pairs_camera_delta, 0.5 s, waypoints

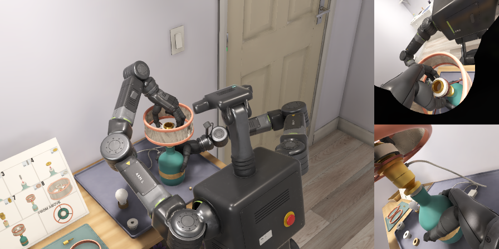R -66 150 1644, -53 74 -42, -82 -32 48, 96, tips 15 -11 123, 21 104 124, 4 97 126, -13 99 122, -27 97 106. L -69 4 1547, 3 81 58, -97 -11 21, 57, tips 15 -11 124, 24 -83 126, 6 -83 126, -10 -42 57, -22 -41 51. Base. Camera 1910, -3 -81 -58

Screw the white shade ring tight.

R: position x=-1 y=+0 z=+1 rotation rx=-0.1 ry=+0.1 rz=-0.1 grip=-14 thumb thumb_x=-2 thumb_y=+5 thumb_z=+1 index index_x=+0 index_y=-3 index_z=+1 middle middle_x=+0 middle_y=-7 middle_z=+0 ring ring_x=+1 ring_y=-2 ring_z=+0 little little_x=+0 little_y=+1 little_z=-1 | L: position x=-1 y=+1 z=+0 rotation rx=-1.1 ry=-28.1 rz=-20.6 grip=+3 thumb thumb_x=+0 thumb_y=+1 thumb_z=+0 index index_x=+0 index_y=-1 index_z=+0 middle middle_x=+1 middle_y=-1 middle_z=+0 ring ring_x=+0 ring_y=+1 ring_z=+6 little little_x=+1 little_y=+4 little_z=+7 | base forward=+0 left=+0 turn_left=+0.0
